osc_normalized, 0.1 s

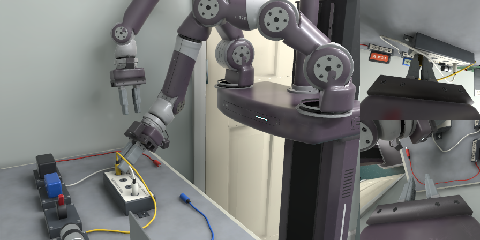R 414 -216 158, 0 20 -98, 100 0 0, 28. L 502 -53 55, 74 20 -64, -25 97 0, 12. Base. Camera 750 791 418, -43 -86 -27, -89 45 -1

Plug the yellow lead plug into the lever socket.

[0.000, 0.000, 0.000, 0.000, 0.000, 0.000, 0.41, -0.002, 0.002, 0.001, 0.000, 0.000, 0.000, 0.41, 0.000, 0.000, 0.000]
